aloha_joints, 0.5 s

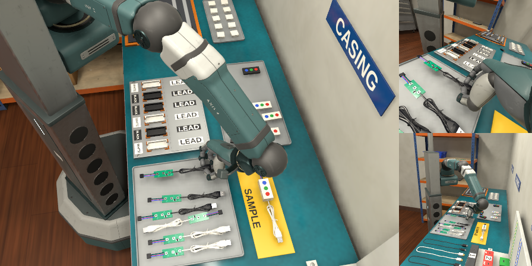R joints 87 79 50 96 -139, 56 -486 20, -41 22 -89, 47 88 0, 4, tips 19 33 106, 18 60 108, 7 44 63. Torso joints 682. Base. Camera -277 -790 846, 41 39 -82, 68 -73 -1
[1.511, 1.379, 0.877, 1.668, -2.430, 0.04, 0.019, 0.033, 0.106, 0.018, 0.060, 0.108, 0.007, 0.044, 0.063, 0.682, 0.000, 0.000, 0.000]

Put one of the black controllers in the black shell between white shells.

[1.510, 1.366, 0.888, 1.671, -2.429, 0.01, 0.017, 0.034, 0.105, 0.019, 0.056, 0.106, 0.007, 0.044, 0.066, 0.682, 0.000, 0.000, 0.000]
